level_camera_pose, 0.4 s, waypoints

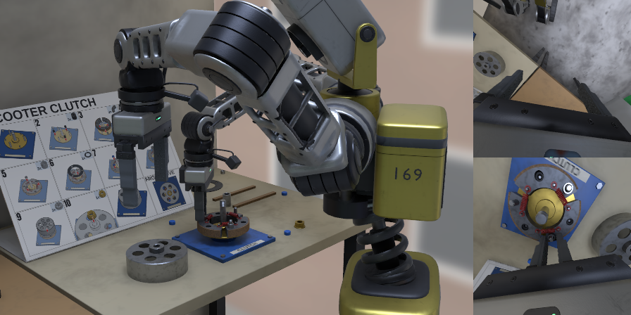R -89 551 1437, 0 100 0, -14 0 -99, 18. L -142 322 964, 0 100 0, -27 0 -96, 110. Base. Camera 618, 0 28 96, 100 1 0
R478638609500600500486500401018 L465580491500600500473500404110 B500500500

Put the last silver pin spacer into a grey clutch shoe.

R478631613500600499486499401018 L464580491
